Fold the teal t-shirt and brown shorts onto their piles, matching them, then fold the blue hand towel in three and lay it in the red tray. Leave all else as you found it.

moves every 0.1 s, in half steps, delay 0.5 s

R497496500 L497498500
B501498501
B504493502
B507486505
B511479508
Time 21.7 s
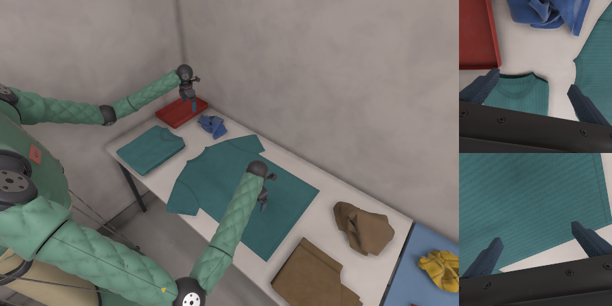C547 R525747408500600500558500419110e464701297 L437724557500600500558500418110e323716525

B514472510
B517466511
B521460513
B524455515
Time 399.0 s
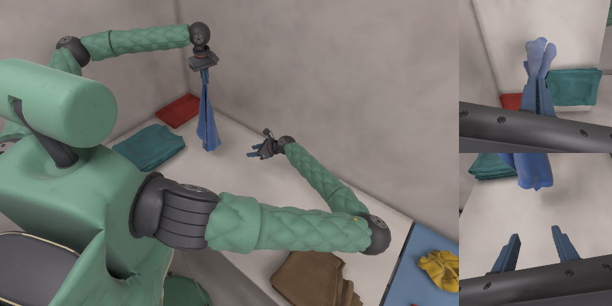C547 R524733474430560539549500587051e599675333 L470653505504600503413505451002e342610489

R496496510504496510500 L490496496501530501500e507504501
R493498510504496510500 L490498496501530501500
R493498510504496510500 L490498496503530500500
R494496509504498507500 L490498496503528500500
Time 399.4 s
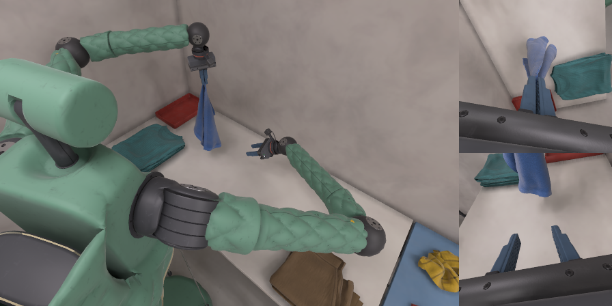C547 R523733476425553539547500588051e597679334 L469653504504600504404505472002e341611489

R494496509504498507500 L490498496501528501500
R493496510504496510500 L490498496501530501500
R493498510504496510500 L493498496500530500500
R496498510504496510500 L494498497500528500500
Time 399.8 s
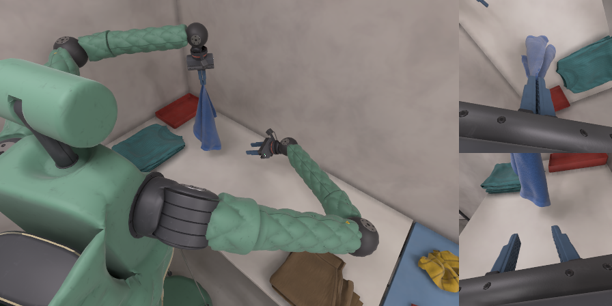C547 R522733479420546539544500590051e595684336 L467653504503600505400504494002e339610489

R494496509504496510500 L494500497503530500500
R494496509504496510500 L494502497503528500500e507504501
R493496507506496511500e481526526 L494508497501522501500
R493496510506496511500 L494514497501516501500
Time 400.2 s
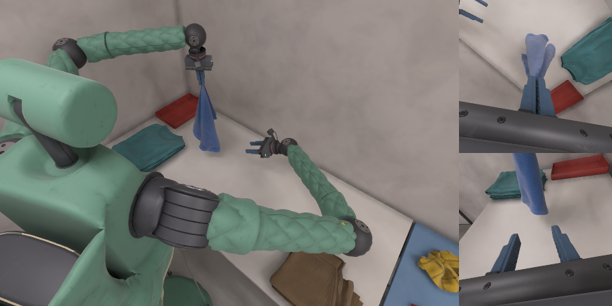C547 R522733481416539538541500591051e593688337 L466654504504600505401503515002e338612489

R494496509504498510500 L497522497500510500500
R494498506504498507500 L497528497500506500500
R494498503503498506500 L496528499500504500500
R494496503503498506500 L496526499500504500500
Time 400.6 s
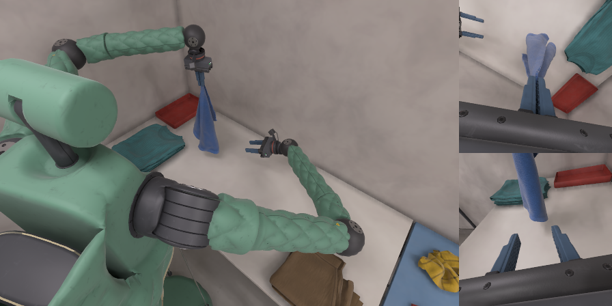C547 R521733484412531536538500592051e590693339 L465655504505600505407502535002e337612489

R496496501501498504500 L497520497
R496496501 L497514497501502499500
R497496500501500501500
L497498497
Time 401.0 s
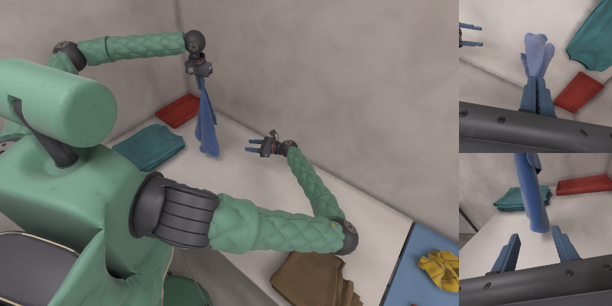C547 R520733486410524535536500593051e587697341 L465661503504600505409502542002e337615489

hold
hold
hold
hold
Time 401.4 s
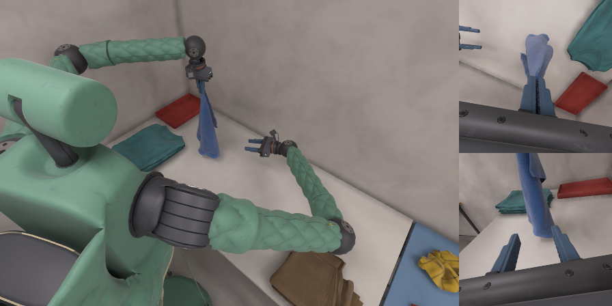C547 R520733486409521535535500594051e586699343 L465665503505600505410502543002e336618489

R497496500
R496496501
hold
hold
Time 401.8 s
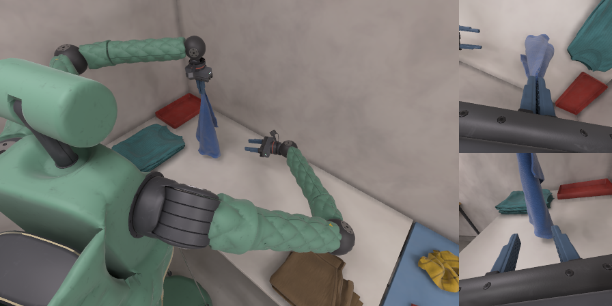C547 R520733486409521535536500593051e586699342 L465665503505600506410502543002e336618489

hold
hold
hold
hold
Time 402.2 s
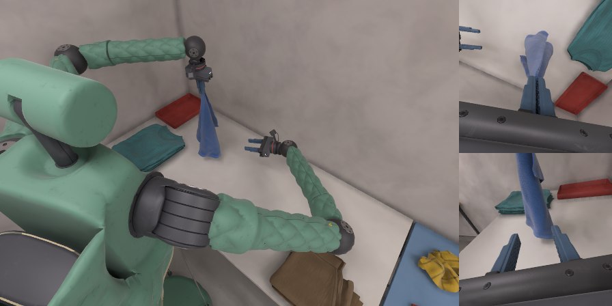C547 R520733487409521535536500593051e585700343 L465665503505600505410502543002e336618489

hold
hold
hold
hold
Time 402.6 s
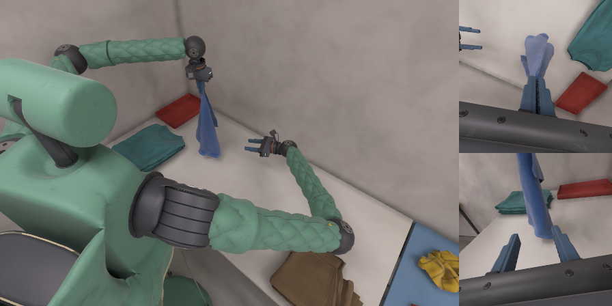C547 R520733487409521535536500593051e585700343 L465665503505600505410502543002e336618489

hold
hold
hold
hold
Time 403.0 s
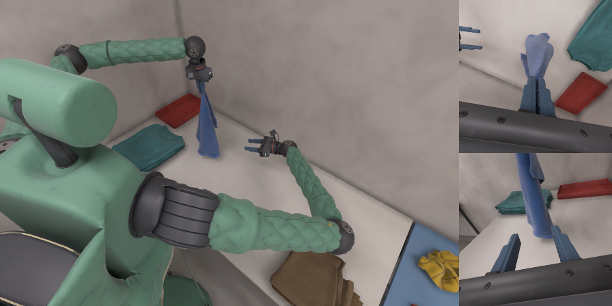C547 R520733487409521535536500593051e585700343 L465665503505600505410502543002e336618489

hold
hold
hold
hold
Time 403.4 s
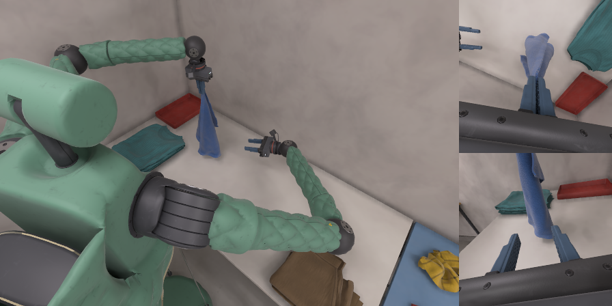C547 R520733487409521535536500593051e585700343 L465665503505600505410502543002e336618489

hold
hold
hold
hold
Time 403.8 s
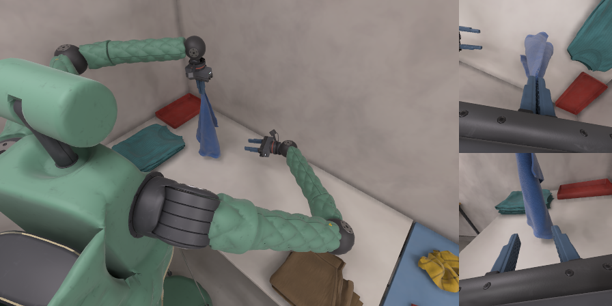C547 R520733487409521535536500593051e585700343 L465665503505600505410502543002e336618489

hold
hold
hold
hold
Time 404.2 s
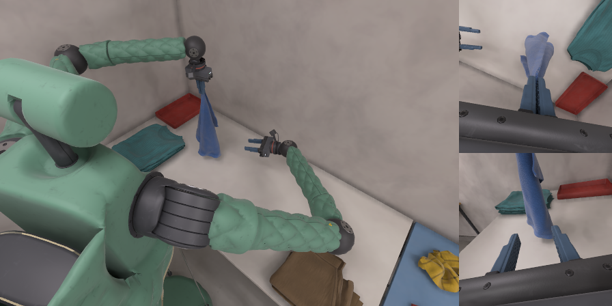C547 R520733487409521535536500593051e585700343 L465665503505600505410502543002e336618489

R489484500500502500497
R479470502500506500500
R468458505501510501495
R461450506501512501490e500498508
R455448512500514503500e500496514
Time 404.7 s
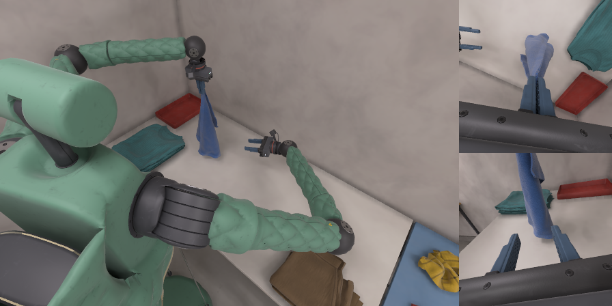C547 R520733487409521535536500593051e585700343 L465665503505600505410502543002e336618489

R452452518500514503494e496500518
R449462521503516503500e492506523
R448470525503516503500
R444478526501514501500
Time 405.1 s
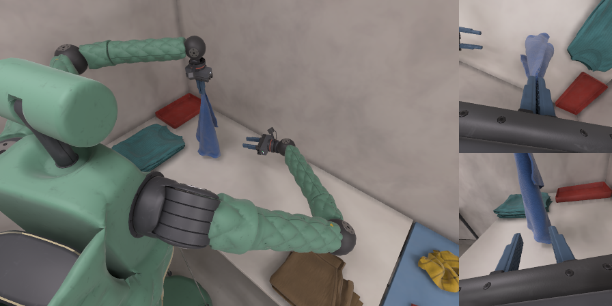C547 R516728488410520539539500592043e586699342 L465665503505600505410502543002e336618489

R441486529500510500500
R441490532500510500500
R444492532500508500500e481506551
R455494526500506500500e485502547
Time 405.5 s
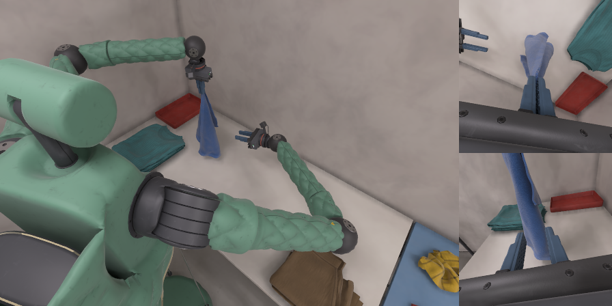C547 R506719491414518548549500587032e587697343 L465665503505600505410502543002e336618489

R472496517500506500500
R486498506
hold
R497496497
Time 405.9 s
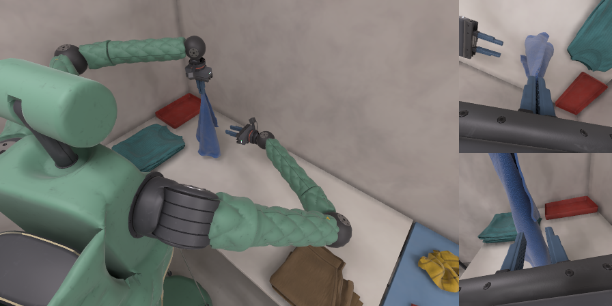C547 R494716498419517556557500582032e584699349 L465665503505600505410502543002e336618489

hold
hold
hold
hold
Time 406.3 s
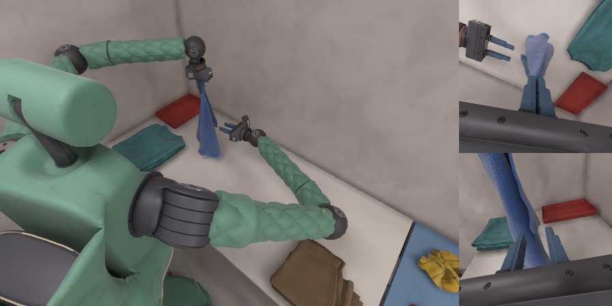C547 R487716503421517559560500580032e583698355 L465665503505600505410502543002e336618489

hold
hold
hold
hold
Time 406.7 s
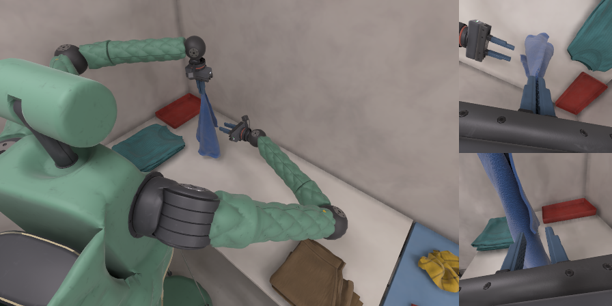C547 R487716503421517559560500580032e583698355 L465665503505600506410502543002e336618489

hold
hold
hold
hold
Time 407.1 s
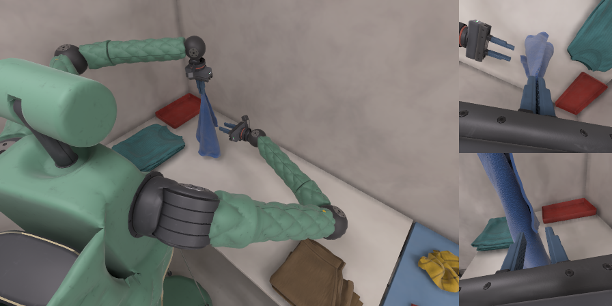C547 R487716503421517559560500580032e583698355 L465665503505600505410502543002e336618489

hold
hold
hold
R490498504
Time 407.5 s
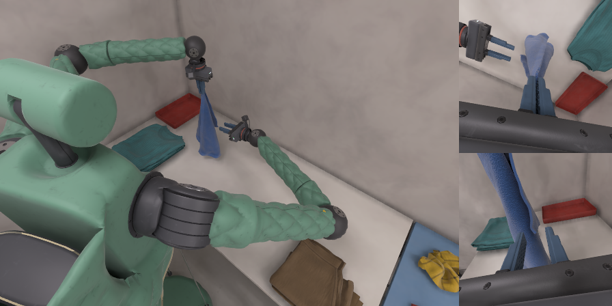C547 R487716503421517559560500580032e583698355 L465665503505600505410502543002e336618489

R482500510
R475502515
R469504517
R468504519
R468502519
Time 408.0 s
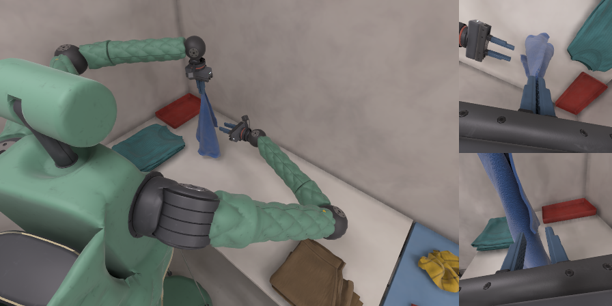C547 R487716503421517559560500580032e583698355 L465665503505600505410502543002e336618489

R475500515
R483500509
R492498503
R496496499
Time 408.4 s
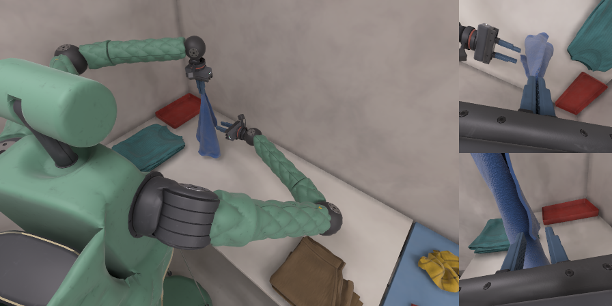C547 R482717507421517559560500580032e581700359 L465665503505600505410502543002e336618489

hold
hold
hold
hold
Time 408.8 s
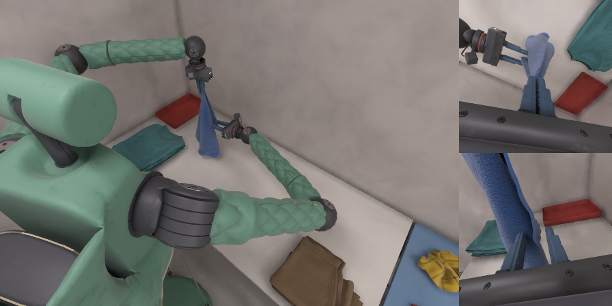C547 R478718510421517559560500580032e578701364 L465665503505600505410502543002e336618489

hold
hold
hold
hold
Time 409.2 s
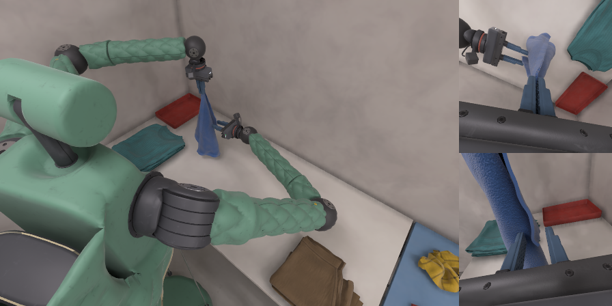C547 R478718510421517559560500580032e578701364 L465665503505600506410502543002e336618489

hold
hold
hold
hold
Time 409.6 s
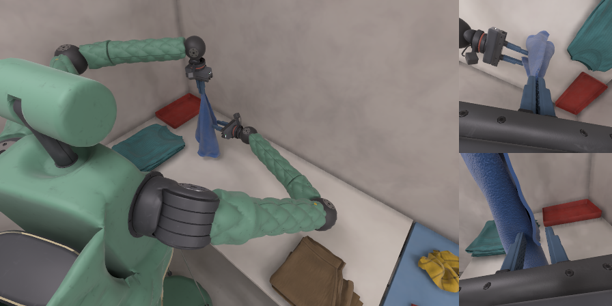C547 R478718510421517559560500580032e578701364 L465665503505600505410502543002e336618489

hold
hold
hold
hold
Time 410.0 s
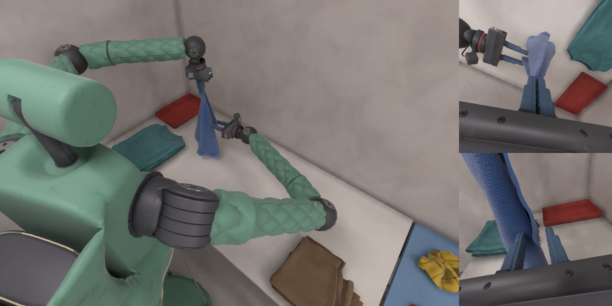C547 R478718510421517559560500580032e578701364 L465665503505600505410502543002e336618489

hold
hold
hold
hold
